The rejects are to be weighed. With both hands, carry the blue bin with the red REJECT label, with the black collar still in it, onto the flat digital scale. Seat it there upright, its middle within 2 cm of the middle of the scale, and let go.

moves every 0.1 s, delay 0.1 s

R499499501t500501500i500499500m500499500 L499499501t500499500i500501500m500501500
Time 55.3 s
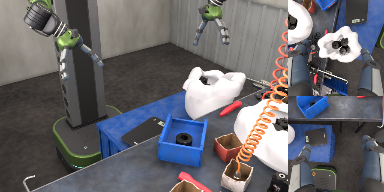C530 R445615493541579455426501433126t500425646i512574647m488574647e386568590 L567607542495590457436530571126t500575645i512426647m488426647e520543615

R501500500500501500500t500509500i500491500m500491500 L499500500499498500500t500491500i500509500m500509500
R504500499500502499500t500512500i500488500m500488500 L498501497499496501500t500488500i500512500m500512500
R508502496500504499500t500511499i500489499m500489499 L497502494498492502500t500489500i500511500m500511500
R512503494500505499500t500510499i500490499m500490499 L496504490496488503500t500489500i500511500m500511500
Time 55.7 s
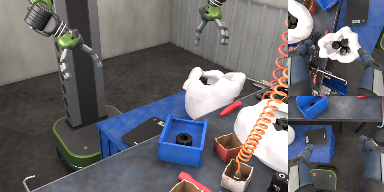C530 R446615493541579455424502435108t500437646i512562647m488562647e386568590 L567607541496590456433530568109t500564646i512438647m488438647e520543615

R517504492500507498500t500511500i500489500m500489500 L494505486495484504500t500489500i500511500m500511500
R521504490500508498500t500502500i500499500m500499500 L494507483494482505500t500489500i500510500m500510500
R523504488500510497500t500510501i500492501m500492501 L493507480494480505500i500505500m500505500
R525505487500510498500t500504500i500496500m500496500 L493508478493479506500t500498500
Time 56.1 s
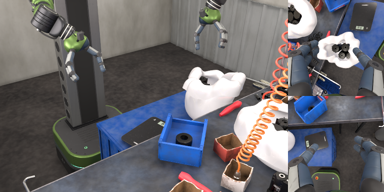C530 R452617489538579452419503441091t500445646i512554647m488554647e387568588 L565609536501587451420530552085t500551646i512449647m488449647e519544616

R525506487500510497500t500504500 L492509477493479506500t500493500i500506500m500506500
R526506487501510497500t500507500i500495500m500495500 L491509477493479506500t500483499i500514500m500514500
R527506487501510497500t500518499i500486500m500486500 L491509477493479505500t500495500i500504500m500504500
R528506486500510498500t500505500i500495500m500495500 L491509476493479505500t500506500i500496500m500496500
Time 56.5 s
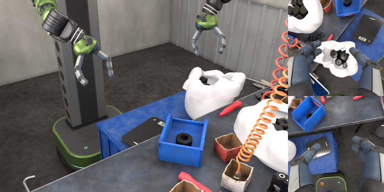C530 R460619485535578448413506451071t500457646i512545647m488545647e390567584 L563613527507584446408527530064t500540646i512458647m488458647e517545615

R529506485500509498500t500493500i500504500m500504500 L491510475493479505500
R530507485500509498500t500489500 L491510474493479506500
R530507484500510497500 L491511473493479506500
R531508484500510497500 L491511472493479506500
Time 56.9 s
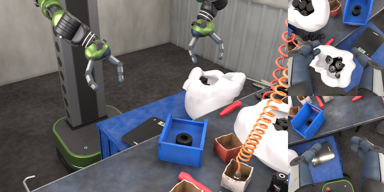C530 R470621479531578445408508461080t500451646i512548647m488548647e395565578 L560616519515581443403522505081t500549646i512452647m488452647e515546614

R530507485500509497500 L491511473493480505500
R528506485500508498500 L491510476494482504500
R523505488500507498500 L493508481495485503500
R517504491500505499500 L494506485496489503500
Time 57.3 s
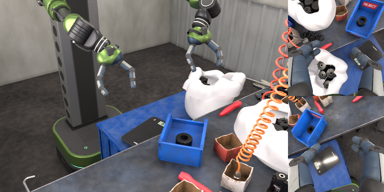C530 R479624474527577442405511470081t500450646i512549647m488549647e401563572 L558620510523578442403517483081t500549646i512451647m488451647e513545611

R511503495500503499500 L496503491497493502500
L497501496
hold
hold
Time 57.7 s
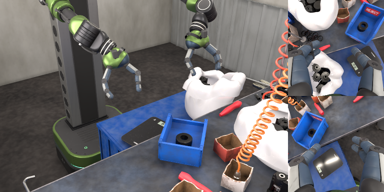C530 R482625472526577442405511472082t500450646i512549647m488549647e404562570 L557621508526577441404515477081t500549646i512451647m488451647e512544610

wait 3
R499498501 L498498502
L498497502
hold
hold
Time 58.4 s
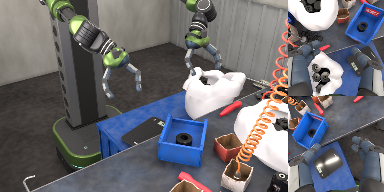C530 R482625472526577442405512472082t500450646i512549647m488549647e403562570 L557621508526577441404515477081t500549646i512451647m488451647e512545610

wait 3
R499498501
Re501503499 Le500503499
Le499507500
Re500510500 Le499511501
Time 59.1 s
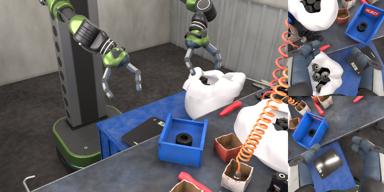C530 R482624472526577442405512472082t500450646i512549647m488549647e403563570 L557621508526577441404515477081t500549646i512451647m488451647e511546611

Re500511500 L499498501e498513502
Re500513501 Le498515502
Re500515501 Le498518502
Re500518501 Le498520502
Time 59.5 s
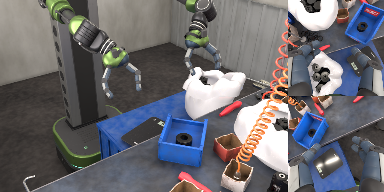C530 R482625472526577442405512472082t500450646i512549647m488549647e403567571 L557621508526577441404515477081t500549646i512451647m488451647e510551612

Re500520501 Le498522503
R500498501e500521501 L499498501e498523502
Re500523500 Le498525502
Re500524500 Le499526502
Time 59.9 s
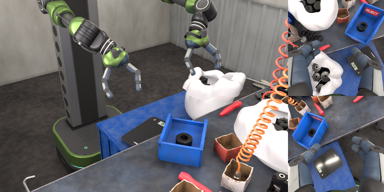C530 R482624472526577442405512472082t500450646i512549647m488549647e402574572 L557621508526577441404515477081t500549646i512451647m488451647e509559614

Re500526500 Le499527501
Re501526499 Le499527500
Re501526499 Le500527500
Re501526498 Le500526499
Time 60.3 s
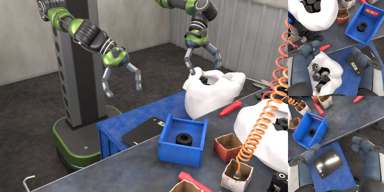C530 R482624473526577442405512472082t500450646i512549647m488549647e402582572 L557621508526577441404515477081t500549646i512451647m488451647e509569615

Re502526498 Le501526499
Re502526497 Le501526498
Re503526496 Le502525497
Re503526496 Le502525497
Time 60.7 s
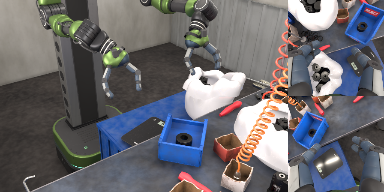C530 R482624472526577442405512472082t500450646i512549647m488549647e402591572 L557621508526577441404515477081t500549646i512451647m488451647e508578615

Re503526495 Le502524496
Re504525495 Le503524496
Re504525494 Le503523496
Re504524494 Le503523495
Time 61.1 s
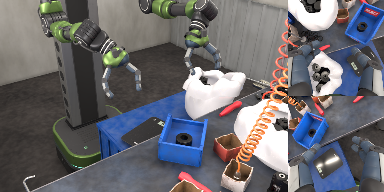C530 R482624473526577442405512472082t500450646i512549647m488549647e403600571 L557620508526577441404515477081t500549646i512451647m488451647e509586614

Re505524494 Le504522495
Re505524493 Le504522495
Re505524493 Le504522494
Re505524492 Le504522494
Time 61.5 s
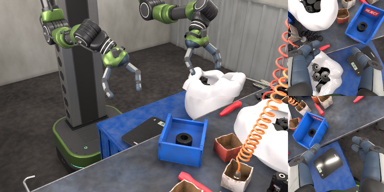C530 R482624472526577442405512472082t500450646i512549647m488549647e404608569 L557620508526577441404515477081t500549646i512451647m488451647e510594613

Re506524492 Le505521493
Re506523491 Le505521493
Re506523491 Le505520493
R499500501e506521491 Le505519493
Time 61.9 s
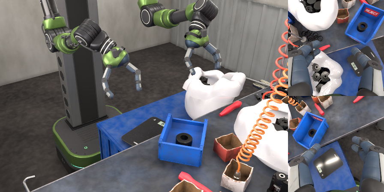C530 R482624472526577442405512472082t500450646i512549647m488549647e405615567 L557620508526577441404515477081t500549646i512451647m488451647e511601612

Re506518492 Le504516494
Re505515493 L500499501e504513494
Re504512494 L500500501e503510495
Re504510495 Le503509496
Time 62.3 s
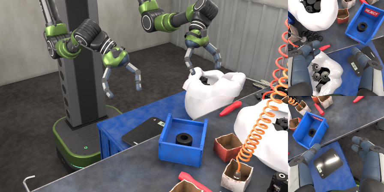C530 R482624472526577442405512472082t500450646i512549647m488549647e407621565 L557620508526577441404515477081t500549646i512451647m488451647e512606610

hold
Re503507496 L499500501e502505497
Le502504497
hold
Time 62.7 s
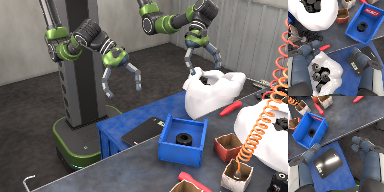C530 R482624472526577442405512472082t500450646i512549647m488549647e407623564 L557621508526577441404515477081t500549646i512451647m488451647e513608609

hold
hold
hold
R503503499500502500500t500507500i500493500m500493500 L499503498499497500500t500493500i500507500m500507500
R508506496500503499500t500512500i500489500m500489500 L497506493498494501500t500489500i500511500m500511500
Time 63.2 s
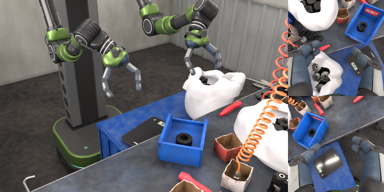C530 R482624472526577442405512472081t500450646i512549647m488549647e408624563 L557621508526577441404515477081t500549646i512452647m488452647e513609609

R515510492500506499500t500512500i500489500m500489500 L495511487497489503500t500489500i500511500m500511500
R521513488500507498500t500512500i500488500m500488500 L494515481495485504500t500488500i500512500m500512500
R527515484500509498500t500501500i500499500m500499500 L492519475494481505500t500497499i500502499m500502499
R533516482500510497500t500508499i500493499m500493499 L491521470493479505500t500488497i500509498m500509498
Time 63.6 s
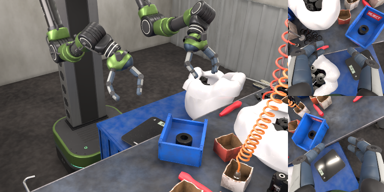C530 R487628469523577441403513479053t500465646i512535647m488535647e411622562 L556624503530576442407510465053t500535646i512465647m488465647e509610609

R537517480500511497500t500504500i500496500m500496500 L490522467493477505500t500495500i500505500m500505500
R540517477500511497500t500505500i500495500m500495500 L489522464493477505500
R543517475500511498500t500506499i500495499m500495499 L488522461492477506500t500494500i500505500m500505500
R544517474500510498500t500516495i500487497m500487497 L488522460492477506500t500483495i500513497m500513497
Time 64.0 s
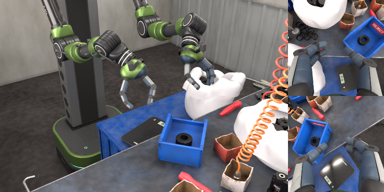C530 R499634462518577439402515491044t500469645i512531647m488531647e419617558 L553632492540574446418502442042t500529645i512470647m488470647e504610606

R542517475500510497500t500499500i500499500m500499500 L489522461493479505500t500502500i500501500m500501500
R538517477500509497500 L489521465494481504500i500496501m500496501
R528516481 L491518474495486503500
R518514487500504499500t500497501 L493516483496491502500
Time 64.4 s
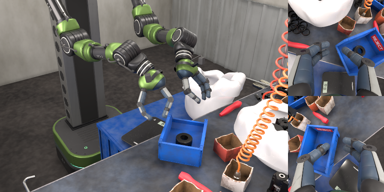C530 R512640453513577437402518502039t500472645i512528646m488528646e429607551 L550639480547573451434493425038t500528645i512473646m488473646e501606599

R509509493 L497510492
R503504497 L498505497499498500500
hold
hold
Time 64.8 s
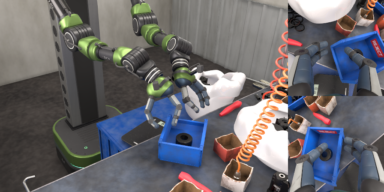C530 R516643451512577437402518504042t500470645i512529646m488529646e432604549 L549643476549573452439490422042t500530645i512471647m488471647e500605598

hold
R499504499 L499507501
R499510498 L500517501
R498522494 L500530502
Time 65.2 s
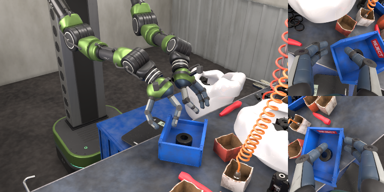C530 R516644450512577437402518504042t500470645i512529646m488529646e432604549 L549645476549573452439490422042t500530645i512471647m488471647e500605598

R497530491 L500538502
R496530491 L499538502
R496524493 L499533502
R497517496 L499526502
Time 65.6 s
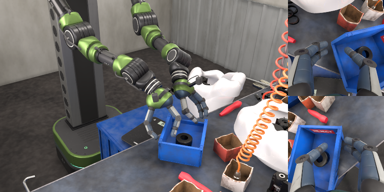C530 R515654447512577437402518504042t500470645i512529646m488529646e433600546 L549657476549573452439490422042t500530645i512471647m488471647e500604597

R498511498 L499519502
R498506500
L499504501
hold
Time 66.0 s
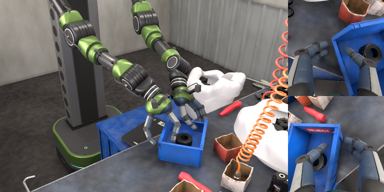C530 R514657446512577437402518504042t500470645i512529646m488529646e433599545 L549662476549573452439490422042t500530645i512471647m488471647e501602595

hold
L499499502
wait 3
R499498502
L499499503
hold
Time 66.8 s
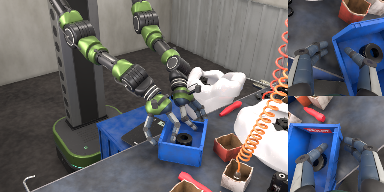C530 R514657446512577437402518504042t500470645i512529646m488529646e433599545 L549662476549573452439490422042t500530645i512471647m488471647e501602595

hold
hold
Rt500504500i500496500m500496500 Lt500496500i500504500m500504500
Rt500505500i500495500m500495500 Li500505500m500505500
Rt500505500i500495500m500495500 Lt500496500i500505500m500505500
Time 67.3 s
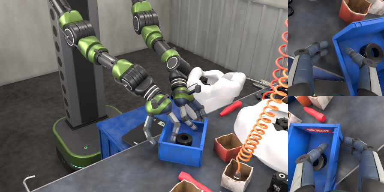C530 R514657446512577437402518504038t500472645i512527646m488527646e433599545 L549662477549573452439490422038t500528645i512473647m488473647e501602596

Rt500505500i500495500m500495500 Lt500496500i500505500m500505500
Rt500505500i500495500m500495500 Lt500496500i500505500m500505500
Rt500505500i500495500m500495500 Lt500496500i500505500m500505500
Rt500505500i500495500m500495500 Lt500496500i500505500m500505500
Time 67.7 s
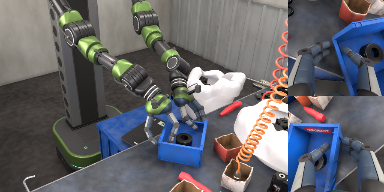C530 R514657446512577437402518504026t500478645i512521646m488521646e433599545 L549662477549573452439490422027t500523645i512479647m488479647e501602596

Rt500505500i500495500m500495500 Lt500496500i500505500m500505500
Rt500505500i500495500m500495500 Lt500496500i500505500m500505500
Rt500505500i500495500m500495500 Lt500496500i500505500m500505500
Rt500505500i500495500m500495500 Lt500496500i500505500m500505500
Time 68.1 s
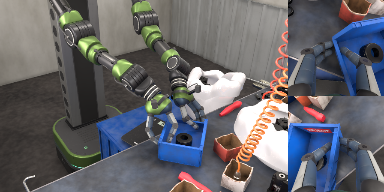C530 R514657446512577437402518504014t500484645i512515647m488515647e433599545 L549662477549573452439490422017t500518645i512485647m488485647e501602596

Rt500505500i500495500m500495500 Lt500496500i500505500m500505500
Rt500505500i500495500m500495500 Lt500496500i500505500m500505500
Rt500505500i500495500m500495500 Lt500496500i500501500m500505500
Rt500505500i500500499m500495500 L499498501t500496500m500505500
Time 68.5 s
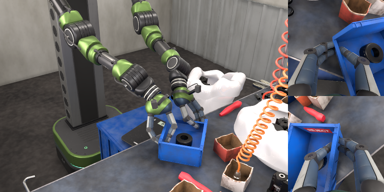C530 R514657446512577437402518504003t500490646i512511647m488510647e433599545 L549662477549573452439490422007t500514645i512489647m488490647e501602596

Rt500501499i500498499m500499499 Lt500496500i500499499m500505500
Rt500510495i500490496m500492496 Lt500496498i500506498m500503498
Rt500520488i500482492m500485492 Lt500487493i500515494m500510494
Rt500525484i500479489m500480489 Lt500479488i500522490m500516491
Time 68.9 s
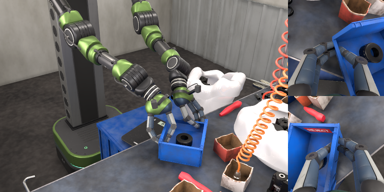C530 R514657446512577437402518504000t500492645i512509646m488507646e433599545 L549662476549573452439490422000t500510644i512489647m488496645e501602595

Rm500481490 Lt500478487i500523489m500516491
Ri500480490 Lt500478487m500515492
hold
R500497502 Li500523489
R500494502 L499494502m500514493
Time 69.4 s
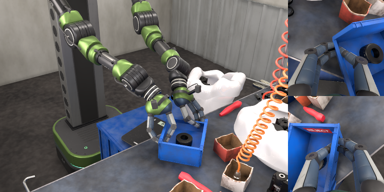C530 R514657446511577437402518504000t500493644i512509646m488507645e433599545 L549662476550573452439490421000t500509644i512490646m488498644e501602595

R499489502 L499490502
R499485503 L499485502
R499483503 L499483502
R499484502 L499484502
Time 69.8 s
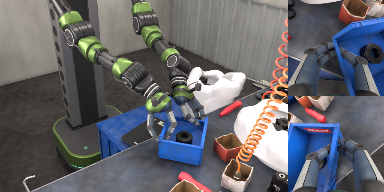C530 R514654446511577437402518504000t500493644i512509646m488507645e433600546 L549659476550573453439490421000t500509644i512490646m488498645e500603596

R499487502 L499487502
R500490501
hold
L499497502
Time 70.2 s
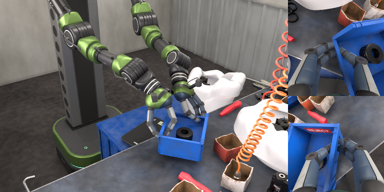C530 R514651446511577437402518504000t500493644i512509646m488507645e432601546 L549656477550573453439490421000t500509644i512490646m488498645e500604597

R499497502499499499500
R499498502
hold
hold
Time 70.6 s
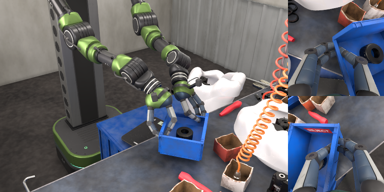C530 R514650446512576437402519504000t500493644i512509646m488507645e432601546 L549656477550573453439490421000t500509644i512490646m488498645e500604597

L499498501
R497498505 L496498505
R494498512 L493498512
R488498522 L486498522500500500500
R482497533500499499500 L480497533i500524488m500513493
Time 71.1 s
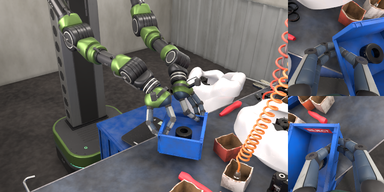C530 R513651449512576437402519504000t500493644i512509646m488507645e430605549 L548656479550573453439490421000t500509644i512490646m488498645e499608600

R477497543 L475497543
R473497550500498500500 L471497550499500500500
R471498554 L469497554
R470498555 L467497556500499500500
